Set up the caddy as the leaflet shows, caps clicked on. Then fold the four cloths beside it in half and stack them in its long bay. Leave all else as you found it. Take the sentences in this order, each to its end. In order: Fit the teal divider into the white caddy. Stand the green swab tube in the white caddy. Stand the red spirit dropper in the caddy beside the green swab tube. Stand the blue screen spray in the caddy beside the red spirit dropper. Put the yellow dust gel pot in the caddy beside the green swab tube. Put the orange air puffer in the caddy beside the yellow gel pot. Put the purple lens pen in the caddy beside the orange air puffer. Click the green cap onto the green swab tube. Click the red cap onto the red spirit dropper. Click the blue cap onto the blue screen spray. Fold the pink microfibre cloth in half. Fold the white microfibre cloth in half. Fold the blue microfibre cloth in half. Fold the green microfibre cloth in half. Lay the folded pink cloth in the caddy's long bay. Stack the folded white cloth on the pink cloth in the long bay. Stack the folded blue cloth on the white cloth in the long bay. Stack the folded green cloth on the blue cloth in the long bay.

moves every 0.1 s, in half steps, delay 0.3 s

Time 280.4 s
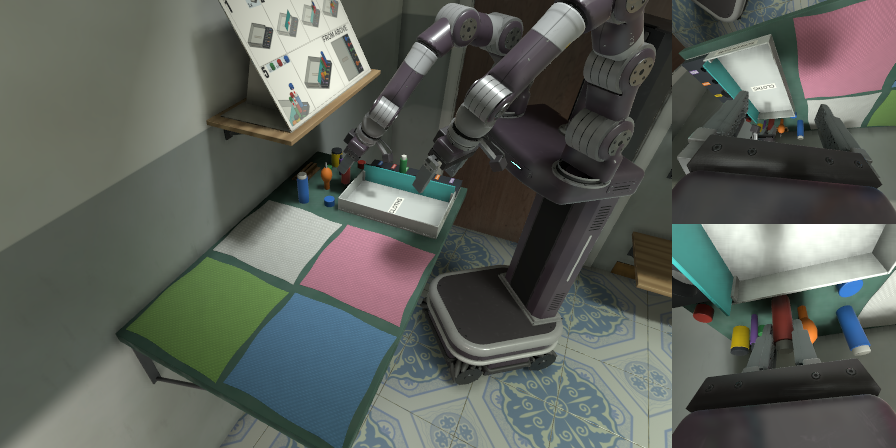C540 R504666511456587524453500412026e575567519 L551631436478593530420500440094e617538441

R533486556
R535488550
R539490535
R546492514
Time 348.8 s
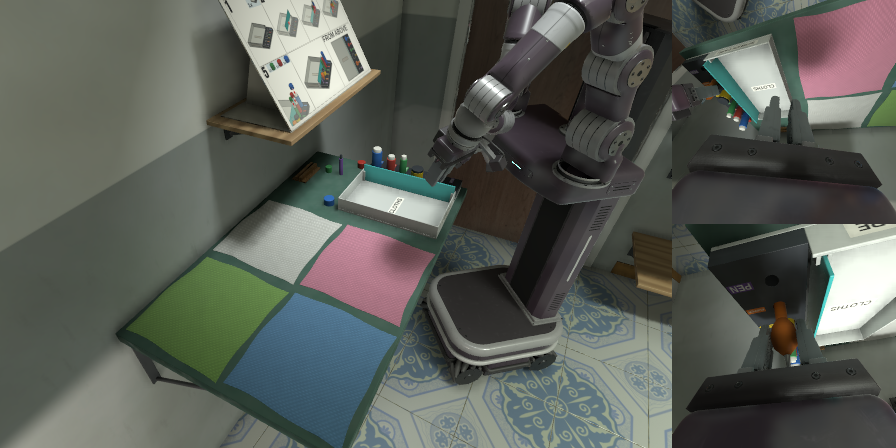C540 R570666500448581527453500412035e612556508 L551631436478593530420500440015e617538441

R500508500
R500506500
R501506503
R501506503
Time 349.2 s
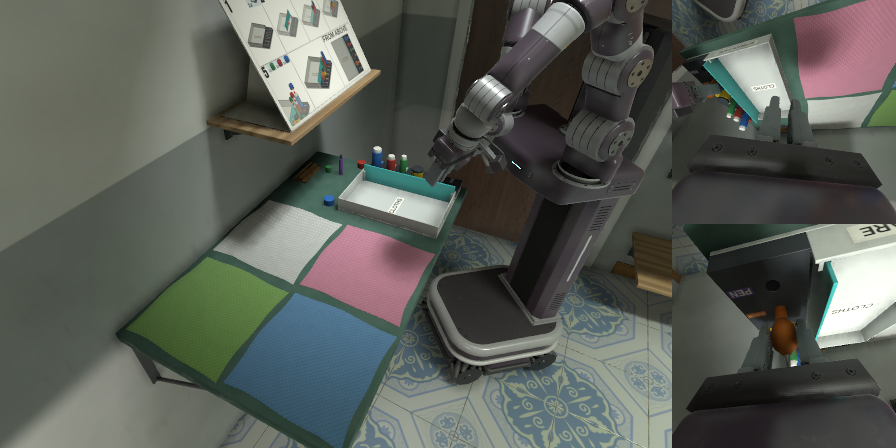C540 R570668500448581527453500412035e611557507 L551631436478593530420500440015e617538441

R501506503
R502504501
R502504501
hold
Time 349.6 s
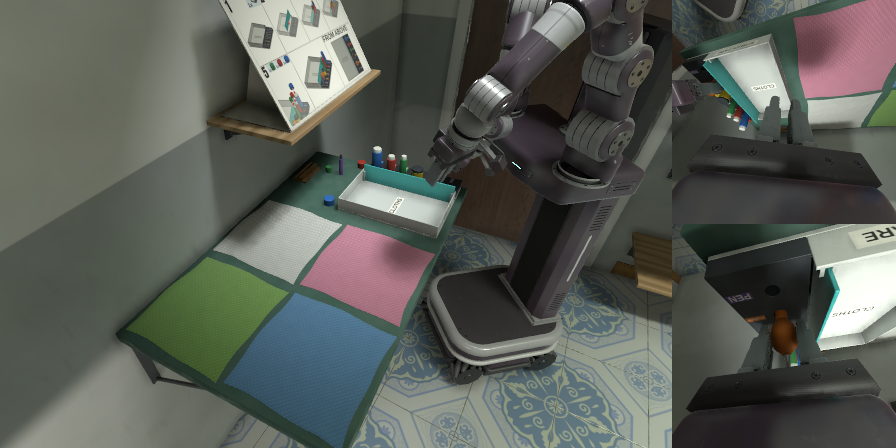C540 R570670500448581527453500412035e611558507 L551631436478593530420500440015e617538441

R502498501
hold
hold
hold
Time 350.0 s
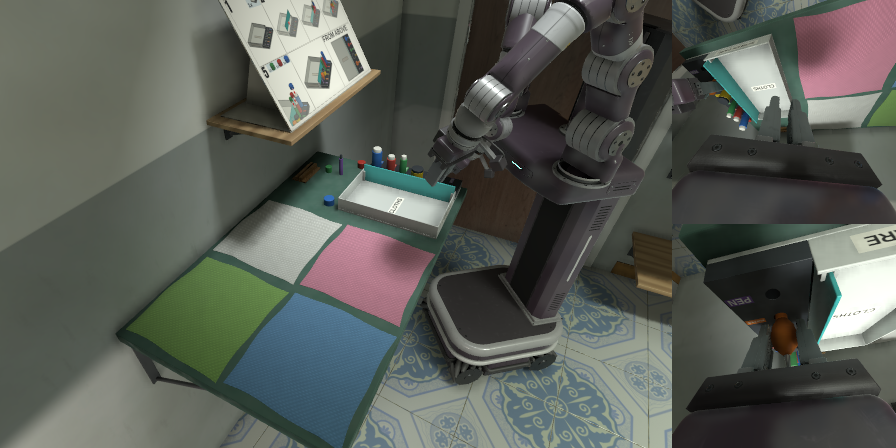C540 R570671500448581527453500412035e611559506 L551631436478593530420500440015e617538441

hold
hold
R501498503500500500511
hold
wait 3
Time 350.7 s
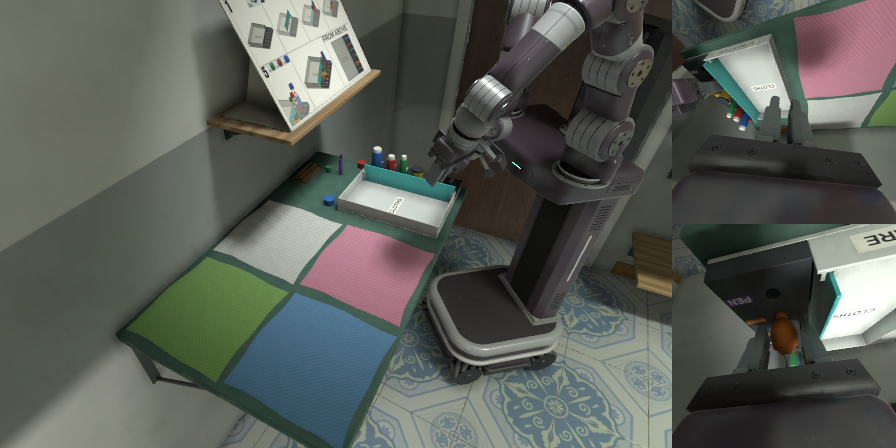C540 R570670500448581527453500412046e611559506 L551631436478593530420500440015e617538441

hold
hold
hold
hold
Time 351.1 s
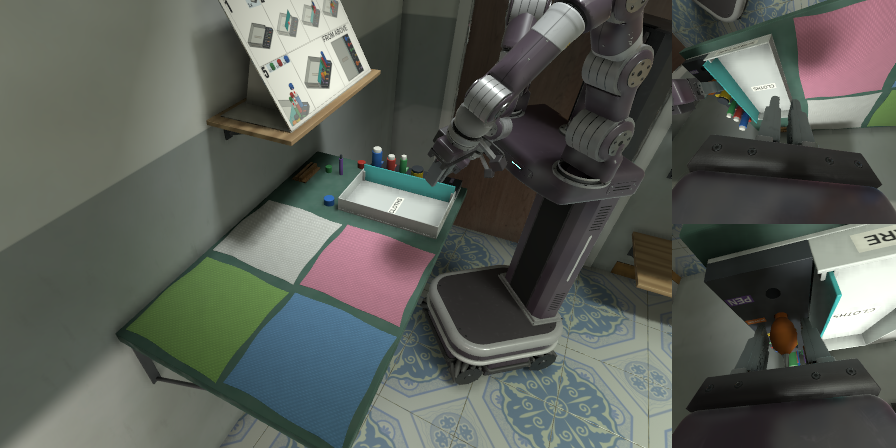C540 R570670500448581527453500412046e611559506 L551631436478593530420500440015e617538441

R506486500
R511470498
R515454494
R515444493
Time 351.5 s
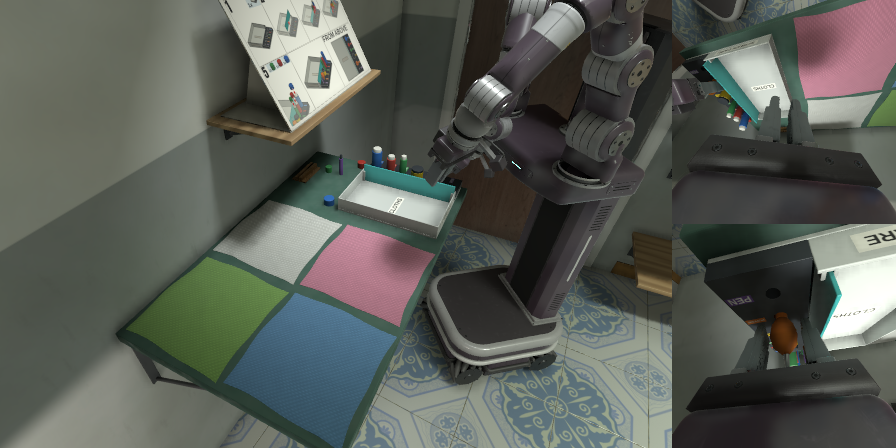C540 R570670500448581527453500412046e611559506 L551631436478593530420500440015e617538441

R508438488
R497436484
R479446480499500497500
R461454478499500496500
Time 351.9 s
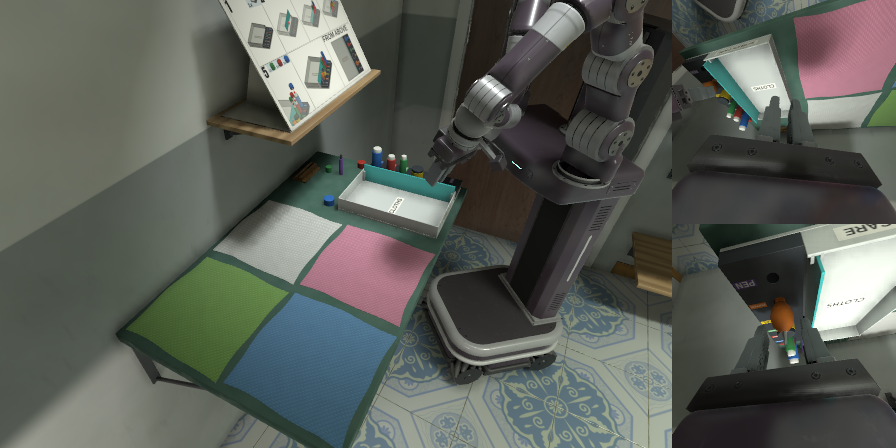C540 R572660499448581527453499412046e615552511 L551631436478593530420500440015e617538441

R445466483
R436474490499502497500
R429484503
R428494513
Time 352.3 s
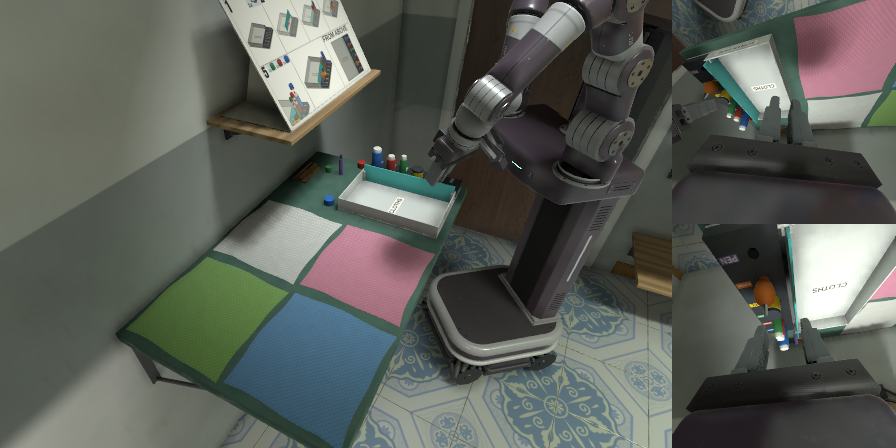C540 R566649494450582527453500412046e615546515 L551631436478593530420500440015e617538441

R426500519
R426502523500498500500
R426502525
R426504525
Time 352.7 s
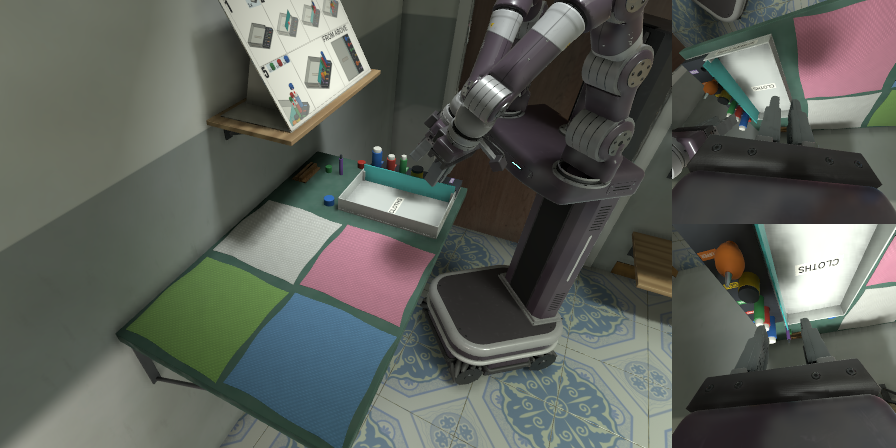C540 R549647495451583527452500412046e606547516 L551631436478593530420500440015e617538441

R427506528499500502500
R430508531
R433512536
R435516541501500504500
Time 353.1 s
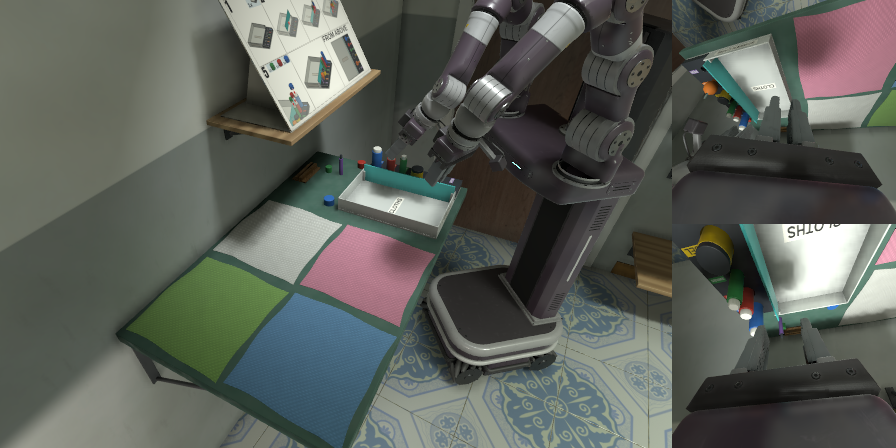C540 R535648499452584526453501412046e600549516 L551631436478593530420500440015e617538441

R439522547
R442526550502500505500
R447530549
R453534549501500504500
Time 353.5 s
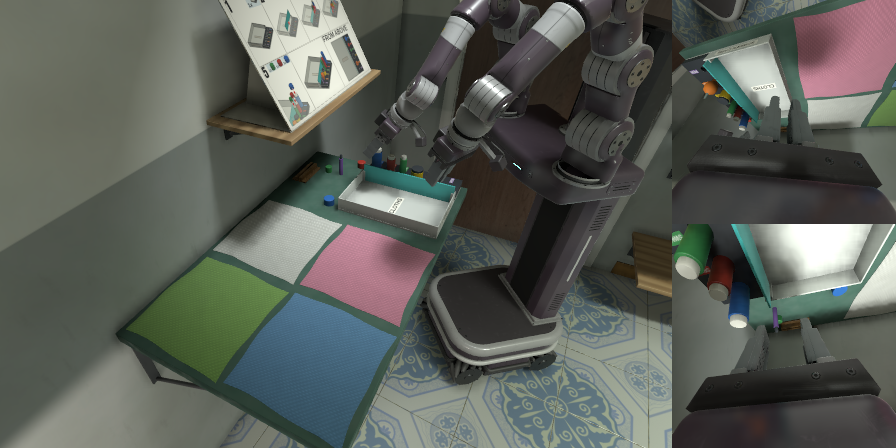C540 R519652508451583527452500412046e588554519 L551631436478593530420500440015e617538441

R465536547501498504500
R475536542
R482532534501500503500
R487526525501500503500
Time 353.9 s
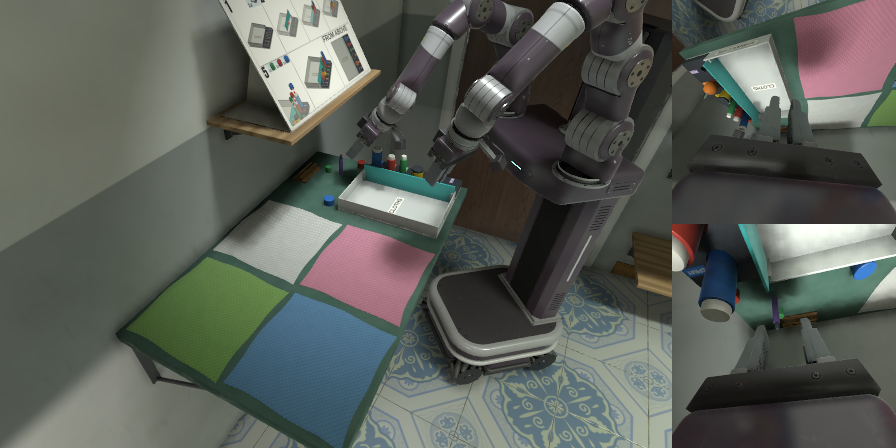C540 R508659518449582527453500412046e581560522 L551631436478593530420500440015e617538441

R495514515501500503500
hold
hold
hold
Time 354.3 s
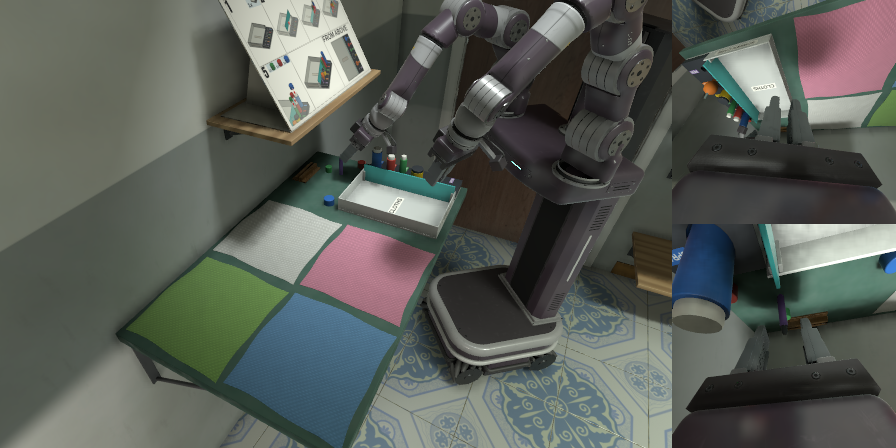C540 R505665524449581528453500412046e577564524 L551631436478593530420500440015e617538441

hold
R499502502500500500497
R494508504
R489516507500500500497
R486520510
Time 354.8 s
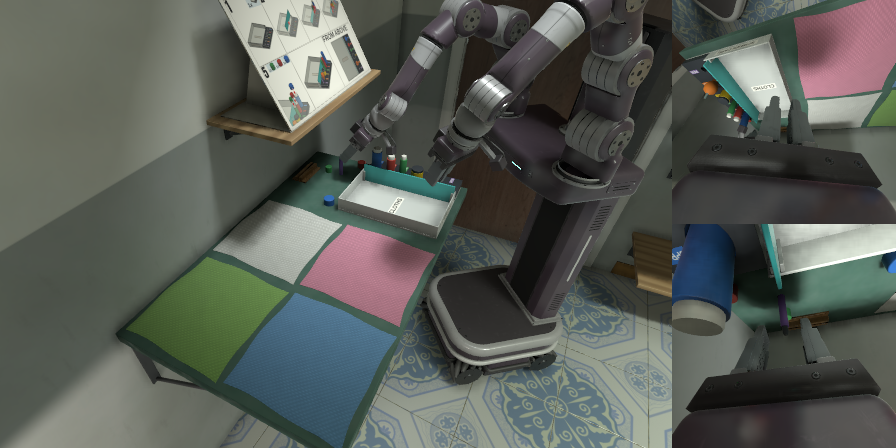C540 R505665524448581528453500412046e577565524 L551631436478593530420500440015e617538441

R483520511499500502497
R486520510
R489516507498500499497
R494512506
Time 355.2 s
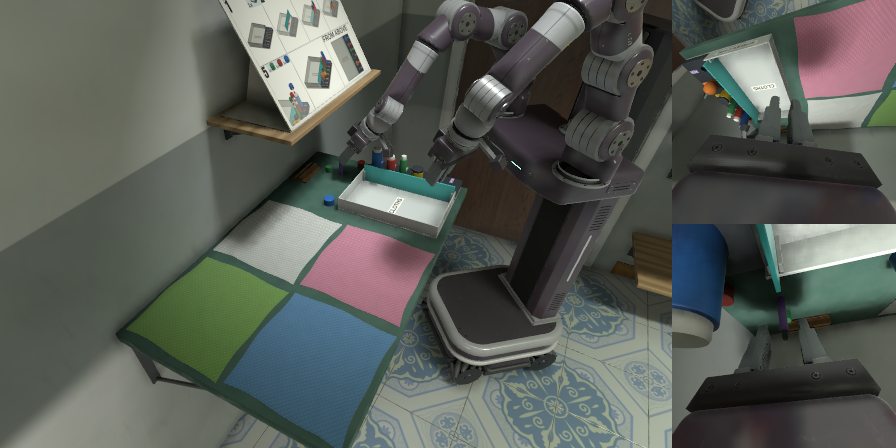C540 R503668525448581528453500412040e575568524 L551631436478593530420500440015e617538441

R497504503500500500497
hold
R502498501499500502497
hold
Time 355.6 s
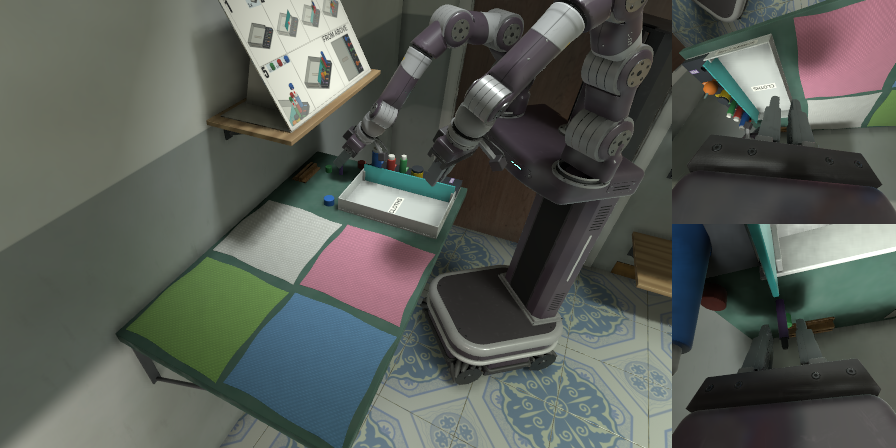C540 R500672526449581527453500412034e572571525 L551631436478593530420500440015e617538441

hold
R502498501500500500495
hold
R502498501500500500495
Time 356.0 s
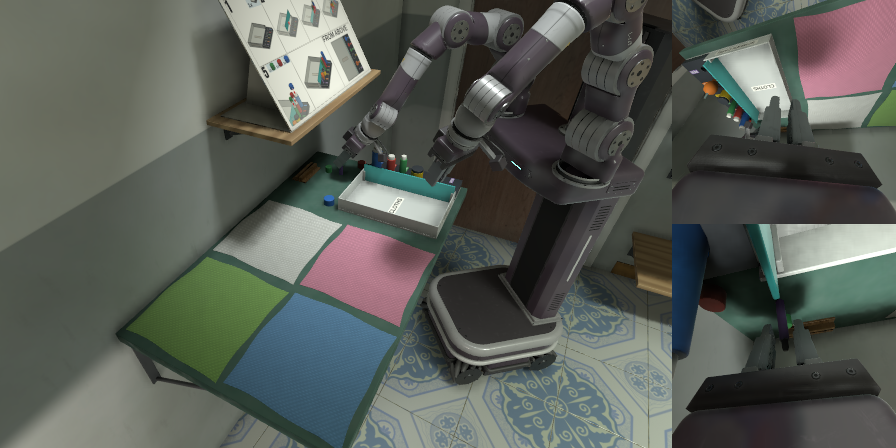C540 R500672527448581527453499412028e572572525 L551631436478593530420500440015e617538441

hold
R502498501500500500495
hold
R502498501500500500496
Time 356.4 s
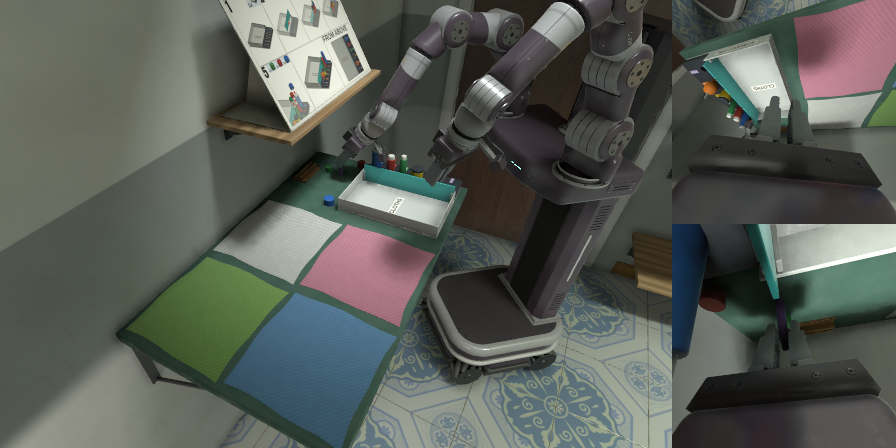C540 R500672526448581527453499412018e572572525 L551631436478593530420500440015e617538441

hold
R501498503500500500497
R501498503500500500497
R502500501500500500497
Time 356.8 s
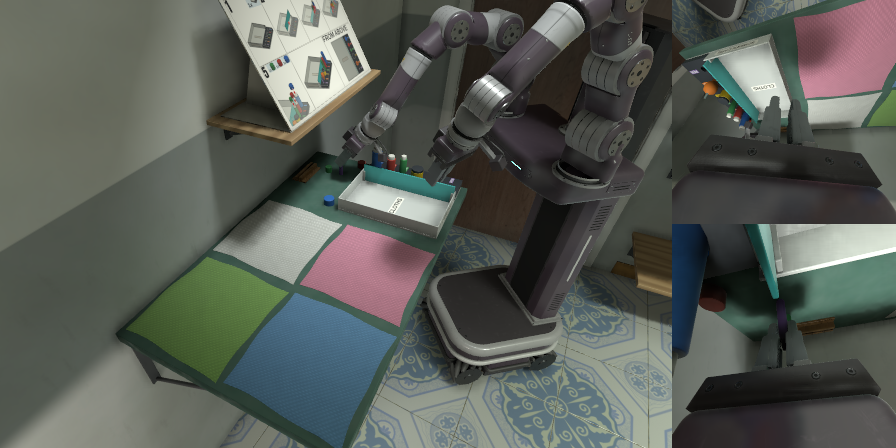C540 R500672527448581527453500412012e572572525 L551631436478593530420500440015e617538441

R502498501500500500505
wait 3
R503484499501500503500
R504470495
R506460489501500503500
R508454482501500503500
